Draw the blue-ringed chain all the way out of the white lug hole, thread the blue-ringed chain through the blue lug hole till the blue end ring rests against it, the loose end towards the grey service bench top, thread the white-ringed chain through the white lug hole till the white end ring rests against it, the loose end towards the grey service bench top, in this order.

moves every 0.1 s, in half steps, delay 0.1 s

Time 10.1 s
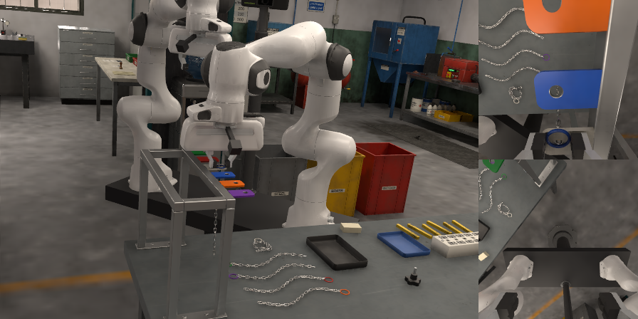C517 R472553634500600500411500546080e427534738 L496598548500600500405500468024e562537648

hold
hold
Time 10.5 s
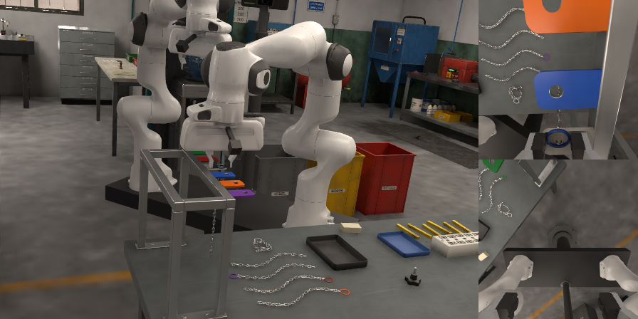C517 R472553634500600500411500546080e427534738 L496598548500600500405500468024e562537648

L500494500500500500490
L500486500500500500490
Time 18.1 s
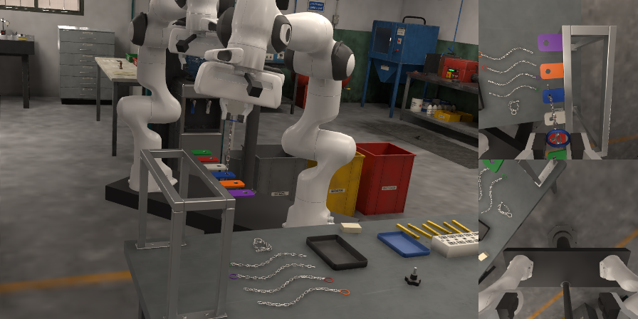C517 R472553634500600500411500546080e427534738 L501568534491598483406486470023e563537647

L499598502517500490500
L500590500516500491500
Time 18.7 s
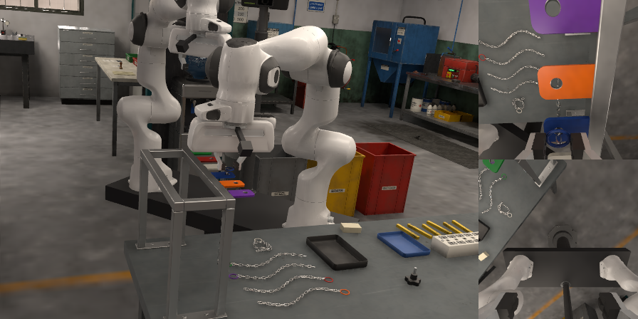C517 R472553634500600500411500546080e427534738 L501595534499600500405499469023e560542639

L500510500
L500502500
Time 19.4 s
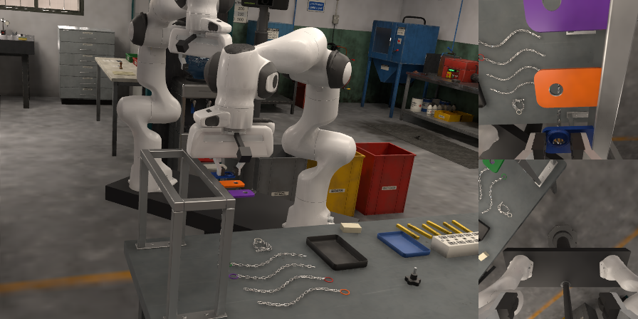C517 R472553634500600500411500546080e427534738 L501598534500600500405500468023e560542638

hold
hold
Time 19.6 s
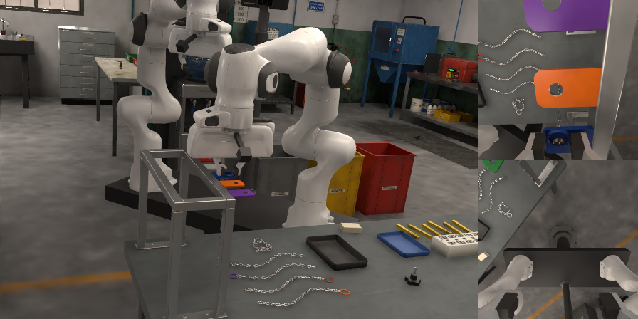C517 R472553634500600500411500546080e427534738 L501598534500600500405500468023e560542638

L500500500500500500510
L500500500500500500508
hold
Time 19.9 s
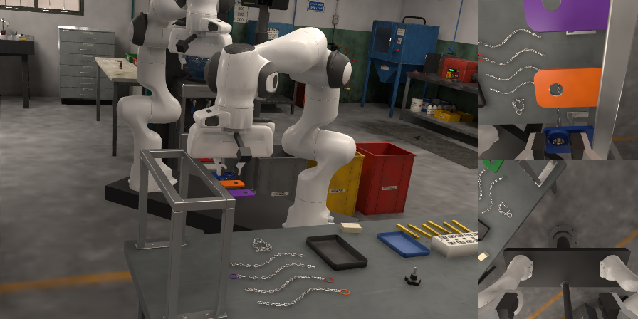C517 R472553634500600500411500546080e427534738 L501598534500600500405500468023e560542638

hold
L500498500
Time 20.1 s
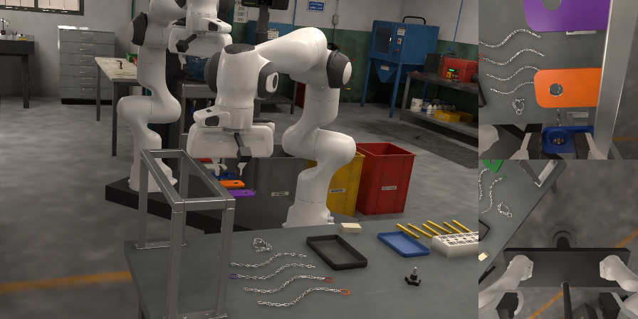C517 R472553634500600500411500546080e427534738 L501598534500600500405500468031e560542638

L500492500
L502482501
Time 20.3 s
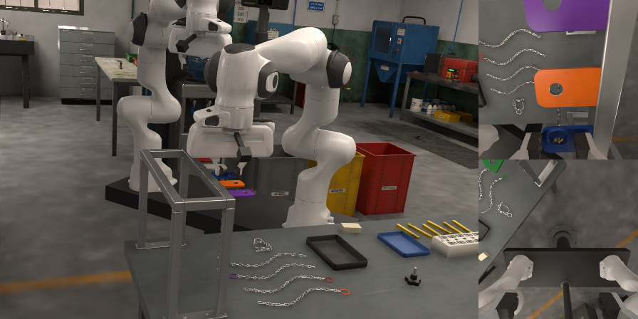C517 R472553634500600500411500546080e427534738 L501597534500600500405500468031e560542638

L503468503
L505460510
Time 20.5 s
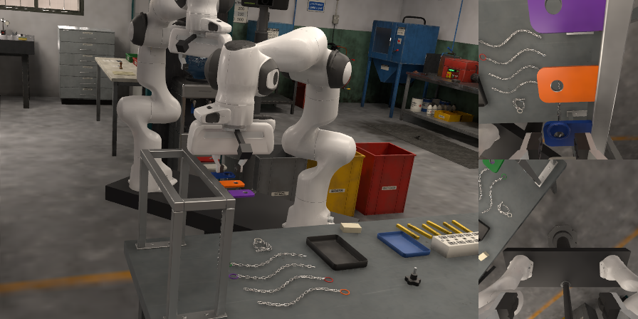C517 R472553634500600500411500546080e427534738 L501595534500600500405500468031e560542639

L508466523
L513476533
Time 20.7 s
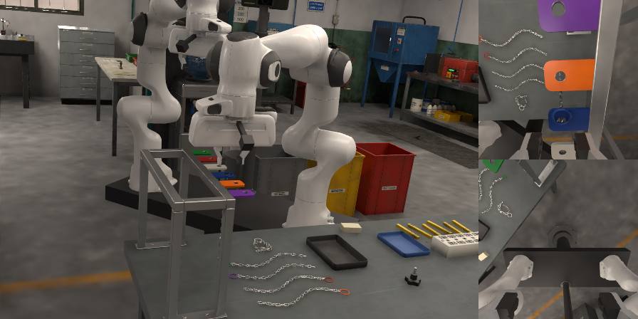C517 R472553634500600500411500546080e427534738 L502590535500600500405500468031e560541640

L522488547
L526496560
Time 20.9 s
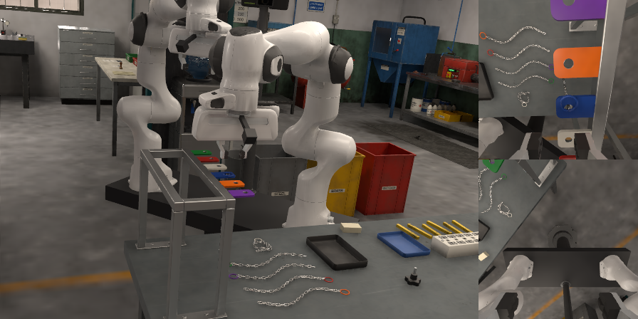C517 R472553634500600500411500546080e427534738 L503588540500600500405500469031e561539643

L529500567
L531502568
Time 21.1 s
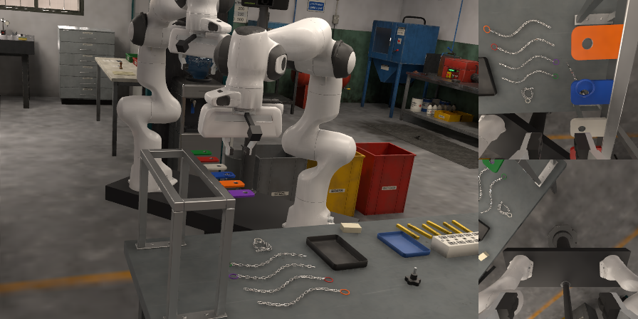C517 R472553634500600500411500546080e427534738 L506588547500600500405500468031e564536650

L532506571
L530514570
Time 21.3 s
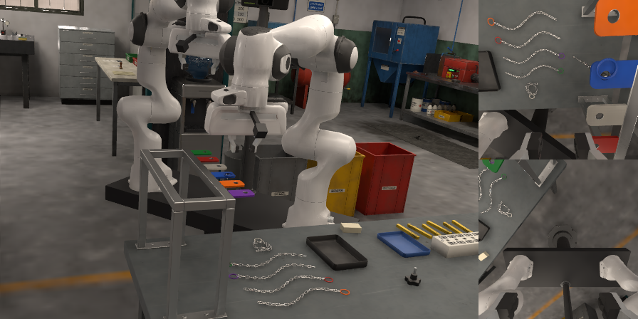C517 R472553634500600500411500546080e427534738 L510589555500600500405500468031e567533658

L530528572
L530544570
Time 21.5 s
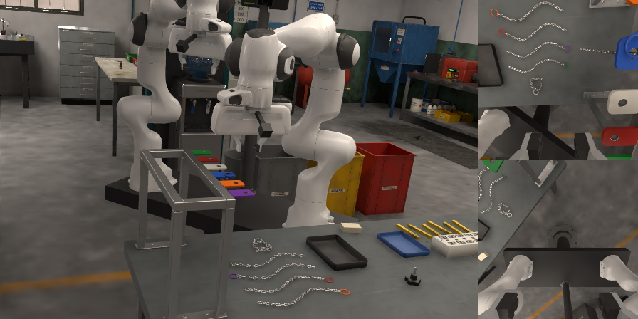C517 R472553634500600500411500546080e427534738 L513591562500600500405500468031e570532666

L530558570
L530568570
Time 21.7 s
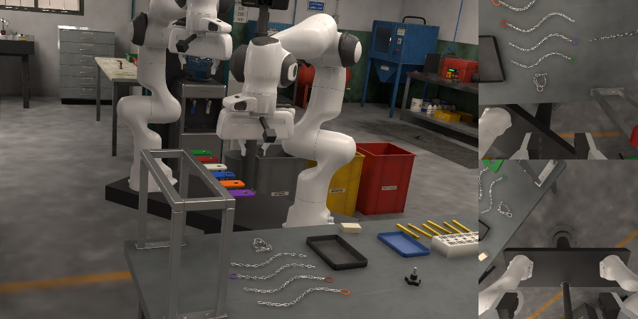C517 R472553634500600500411500546080e427534738 L517596570500600500405500468031e573531674

L532574571e516504564
L530574570
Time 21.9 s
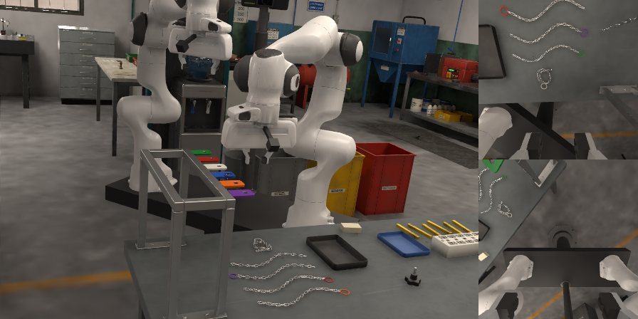C517 R472553634500600500411500546080e427534738 L520605578500600500405500468031e576531681

L528576565
L526576555
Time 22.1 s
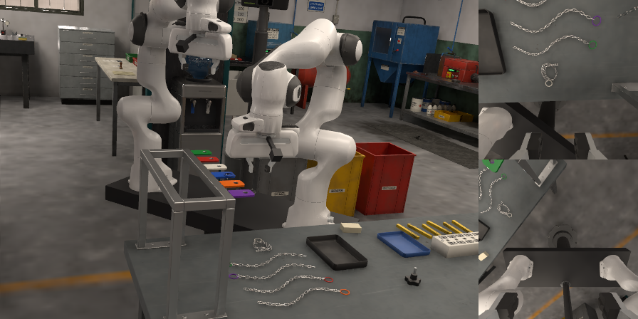C517 R472553634500600500411500546080e427534738 L524613586500600500405500468031e577531688

L518576542
L512576530
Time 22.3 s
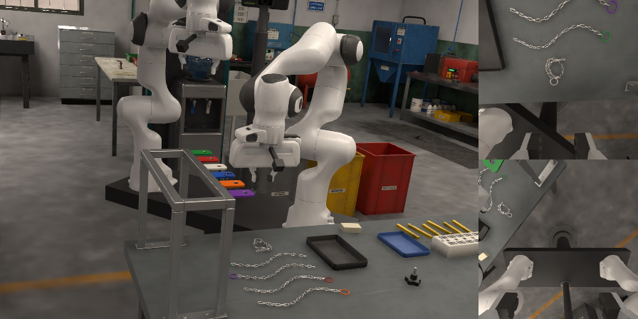C517 R472553634500600500411500546080e427534738 L526622592500600500405500468031e579532692

L506576517
L503576508
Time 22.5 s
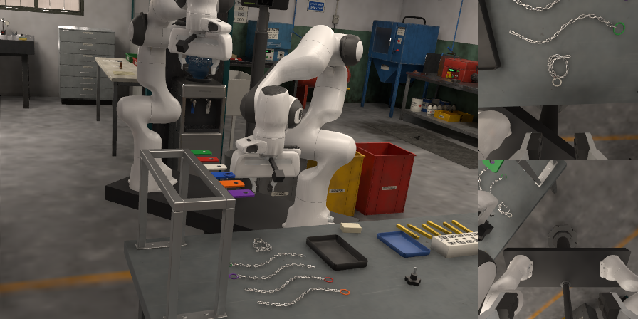C517 R472553634500600500411500546080e427534738 L527630594500600500405500468031e579532692

L501576503
L500574500
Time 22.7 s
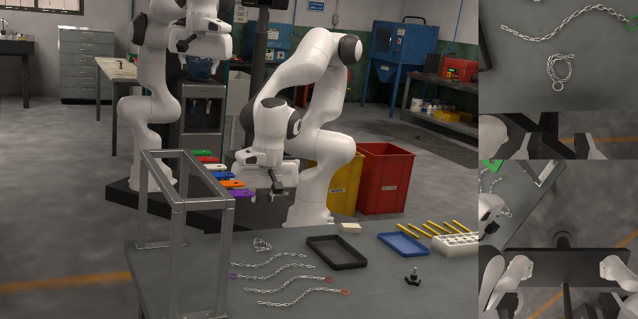C517 R472553634500600500411500546080e427534738 L527639595500600500405500468031e578531688

L500566500
L500556500
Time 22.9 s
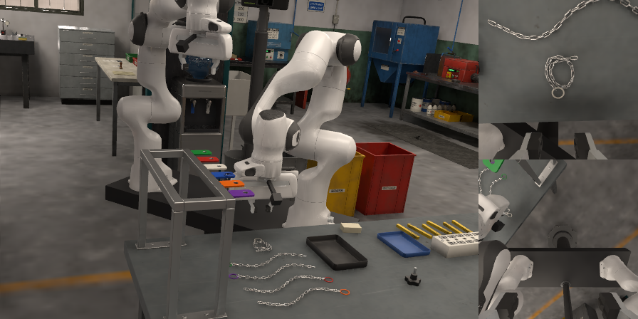C517 R472553634500600500411500546080e427534738 L527647595500600501405500468031e575531683

L500542500
L498528499
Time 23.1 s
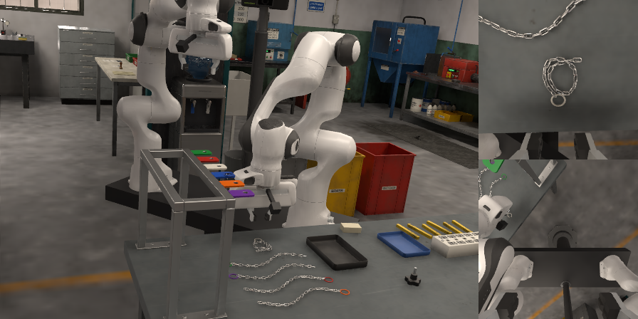C517 R472553634500600500411500546080e427534738 L528653595500600501405500468031e573531678

L500512500
hold
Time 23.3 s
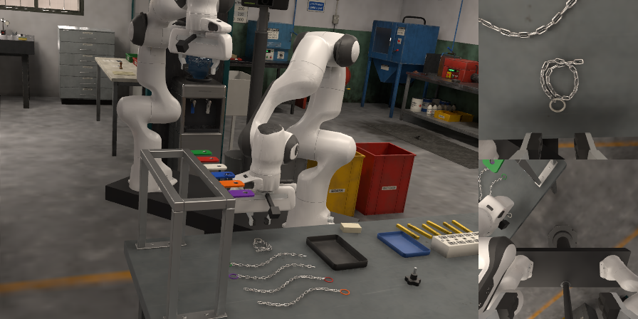C517 R472553634500600500411500546080e427534738 L527655595500600500405500468031e572531675

L500500500
hold
L500502500
L500512500
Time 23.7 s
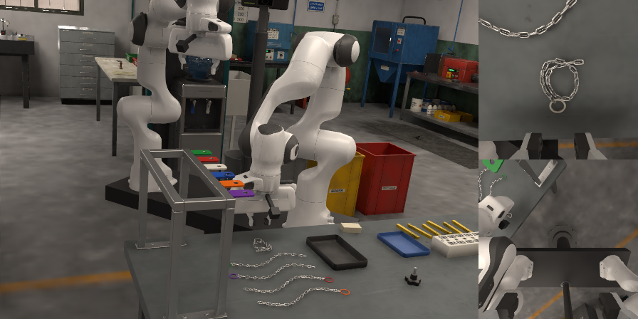C517 R472553634500600500411500546080e427534738 L527655595500600500405500468031e572531674

L501526498
L503542499
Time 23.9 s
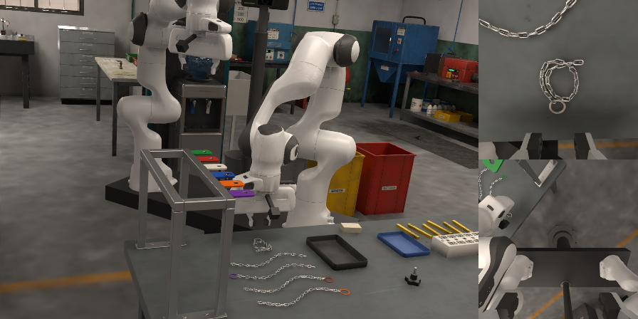C517 R472553634500600500411500546080e427534738 L527656595500600500405500468031e572531673

L503550499
L500542500
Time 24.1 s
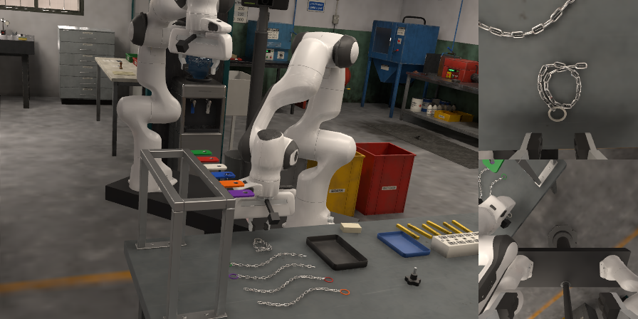C517 R472553634500600500411500546080e427534738 L528661595500600500405500468031e570531669

L500528500
L500514500
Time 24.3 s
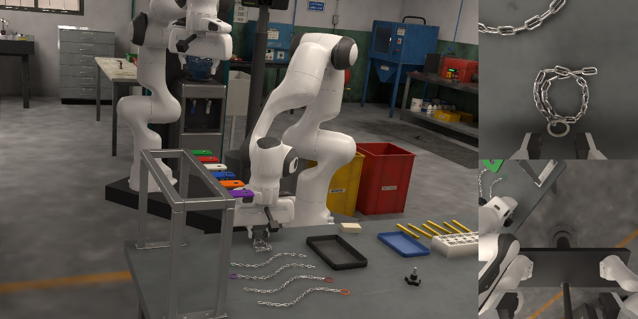C517 R472553634500600500411500546080e427534738 L528666595500600501405500469031e568532664

L500508500
L500506500
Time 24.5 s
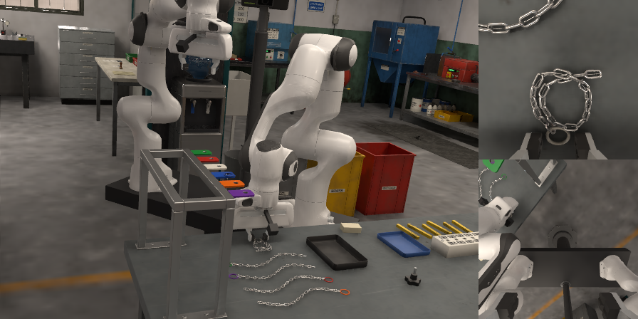C517 R472553634500600500411500546080e427534738 L528667595500600500405500468031e568532662

hold
L500500500
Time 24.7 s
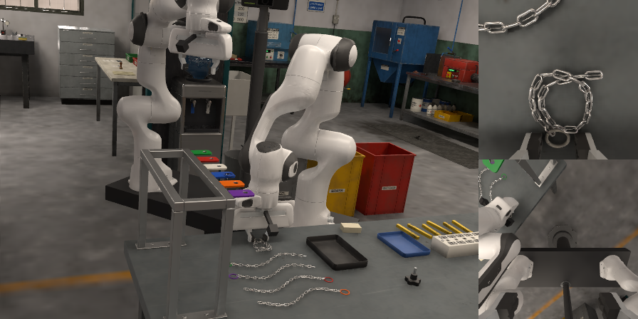C517 R472553634500600500411500546080e427534738 L528668595500600500405500468031e568532662

L500502500
hold
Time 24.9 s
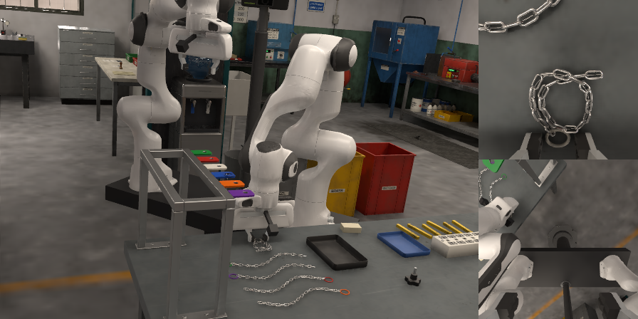C517 R472553634500600500411500546080e427534738 L528668595500600500405500468031e568532662

hold
hold
L500500500500500500468
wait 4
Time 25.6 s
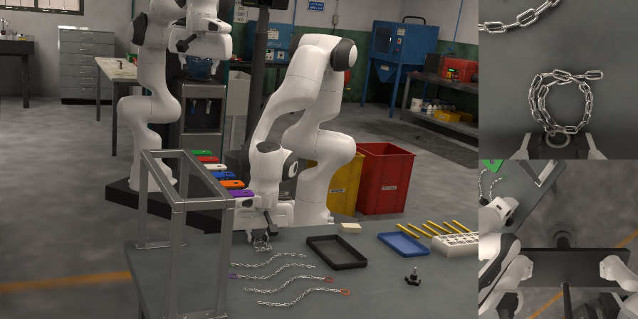C517 R472553634500600500411500546080e427534738 L528668595500600500405500468031e568532662

hold
hold
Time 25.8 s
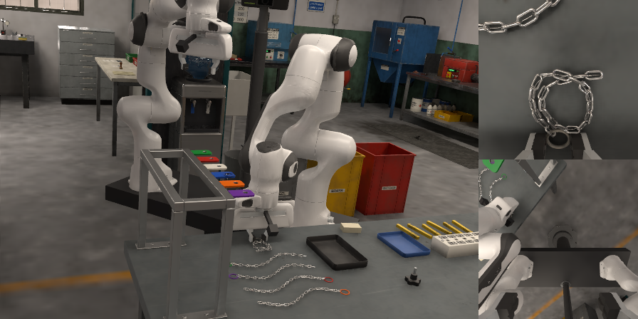C517 R472553634500600500411500546080e427534738 L528668595500600500405500468023e568532662

L500496500
L500490500
L500474500
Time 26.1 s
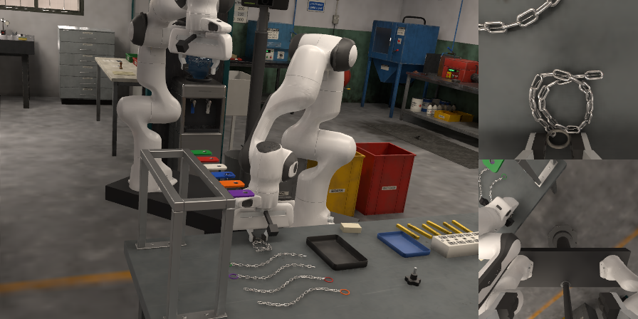C517 R472553634500600500411500546080e427534738 L528668595500600500405500468023e568532662

L500460500
L500440500
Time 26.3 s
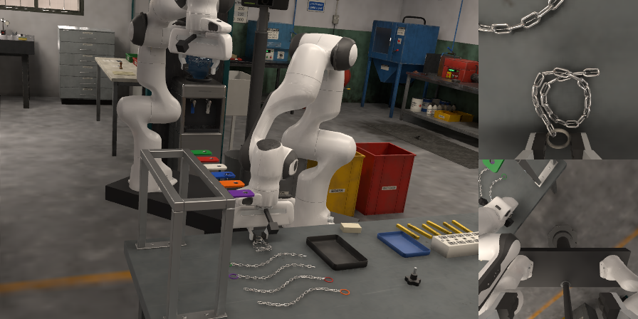C517 R472553634500600500411500546080e427534738 L528665595500600500405500469023e569532665

L500424500
L500412500
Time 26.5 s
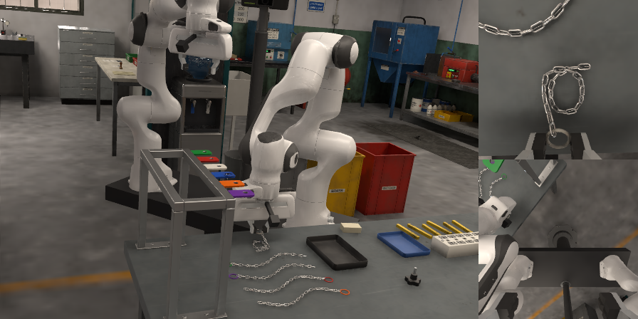C517 R472553634500600500411500546080e427534738 L528659595500600500405500469023e571531671

L500406500
L498404499
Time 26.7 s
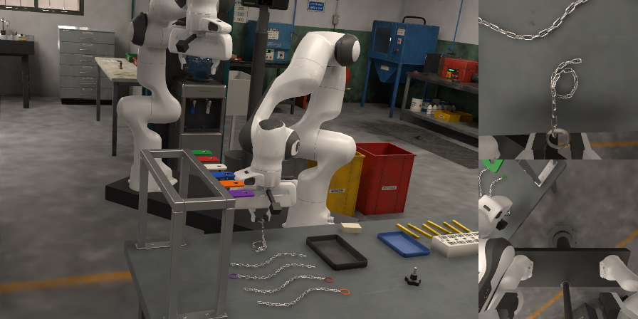C517 R472553634500600500411500546080e427534738 L528649595500600500405500469023e574531680

L498402499
L500402500
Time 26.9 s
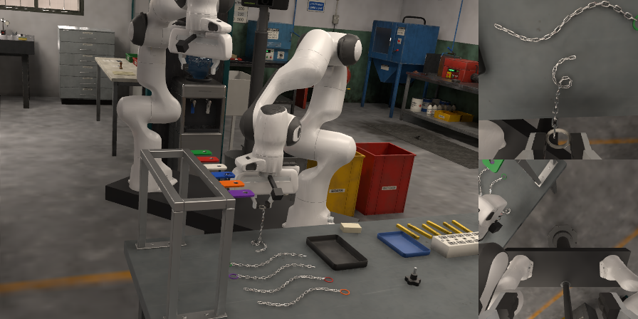C517 R472553634500600500411500546080e427534738 L528639595500600500405500468023e577531687

L500402500
L500404500
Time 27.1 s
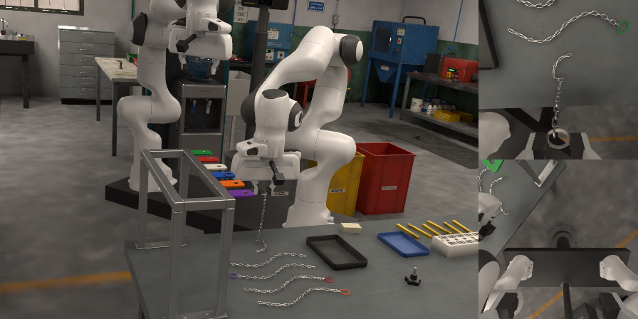C517 R472553634500600500411500546080e427534738 L528628595500600500405500469023e580532693

L499404497
L499402497
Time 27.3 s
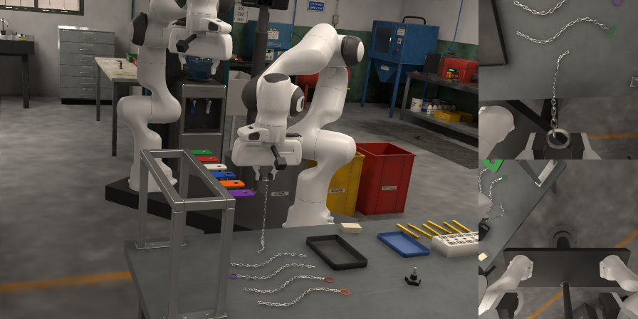C517 R472553634500600500411500546080e427534738 L528617595500600500405500469023e582533698

L501402498
L500404500500500500500
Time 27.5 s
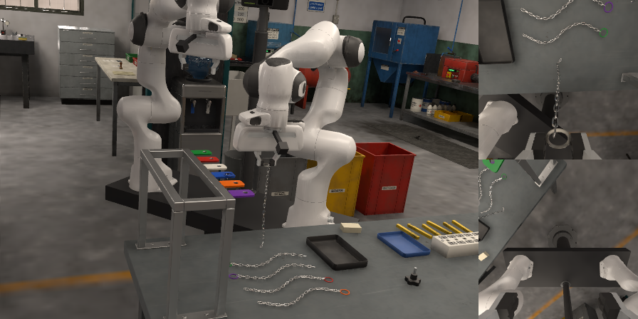C517 R472553634500600500411500546080e427534738 L527606595500600500405500469023e583534700

L499404497497500503500
L499402497494500504500
